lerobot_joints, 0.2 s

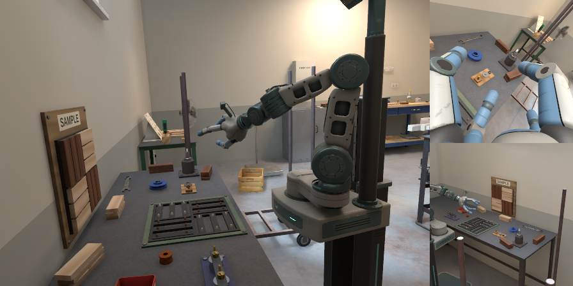R joints -80 117 -16 137 31 -2 125, 314 -223 280, 29 -87 -40, -94 -19 -28, 155, tips 0 -87 158, 53 0 162, 0 87 157, -22 0 160. Torso joints 543. Base. Camera 659 839 467, -29 -94 -19, -95 30 -6
{"j1.pos": -80.3, "j2.pos": 117.0, "j3.pos": -16.0, "j4.pos": 137.0, "j5.pos": 31.5, "j6.pos": -2.4, "j7.pos": 124.6, "grip.pos": 97, "thumb_x.pos": 0.0, "thumb_y.pos": -87.2, "thumb_z.pos": 157.6, "index_x.pos": 53.1, "index_y.pos": 0.0, "index_z.pos": 162.2, "middle_x.pos": 0.0, "middle_y.pos": 86.7, "middle_z.pos": 157.4, "ring_x.pos": -21.6, "ring_y.pos": 0.0, "ring_z.pos": 160.3, "t1.pos": 543.2, "forward.pos": 0.0, "left.pos": 0.0, "turn_left.pos": 0.0}

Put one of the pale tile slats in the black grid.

{"j1.pos": -80.0, "j2.pos": 115.0, "j3.pos": -15.5, "j4.pos": 137.2, "j5.pos": 33.0, "j6.pos": -2.5, "j7.pos": 125.7, "grip.pos": 97, "thumb_x.pos": 0.0, "thumb_y.pos": -87.3, "thumb_z.pos": 157.6, "index_x.pos": 46.2, "index_y.pos": 0.0, "index_z.pos": 159.7, "middle_x.pos": 0.0, "middle_y.pos": 87.2, "middle_z.pos": 158.1, "ring_x.pos": -1.1, "ring_y.pos": 0.0, "ring_z.pos": 150.2, "t1.pos": 543.2, "forward.pos": 0.0, "left.pos": 0.0, "turn_left.pos": 0.0}
